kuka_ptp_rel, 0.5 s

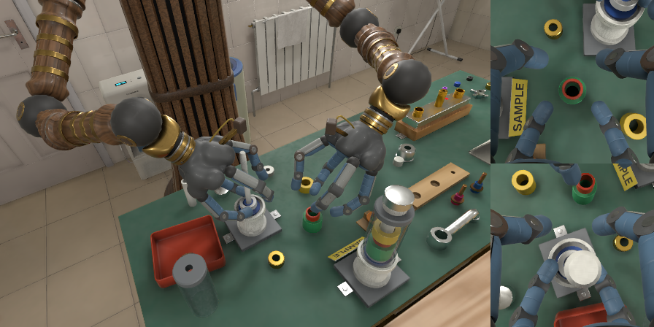R joints 38 47 -71 96 68 -75 99, 721 19 118, 13 62 -77, 61 -66 -44, 64, tips 0 -45 179, 44 0 179, 1 39 179, -38 -1 179. L joints 49 53 -74 85 85 -74 79, 768 149 101, 12 -66 -74, -61 -64 48, 79, tips 0 49 179, 50 0 179, 0 -50 179, -50 0 179. Torso joints 397. Base. Camera 1146 -83 601, -73 16 -67, 30 95 -10

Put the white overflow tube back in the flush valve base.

R: PTP_REL {A1 8.33, A2 2.12, A3 -1.09, A4 4.92, A5 4.14, A6 -6.65, A7 -5.30}
R: GRIP(68.5)
R: SET_middle({middle_x 0.2, middle_y -0.8, middle_z 0.1})
R: SET_ring({ring_x 0.8, ring_y 0.0, ring_z 0.1})
L: PTP_REL {A1 -0.03, A2 0.00, A3 0.03, A4 -0.14, A5 0.06, A6 0.00, A7 -0.11}
L: GRIP(79.3)
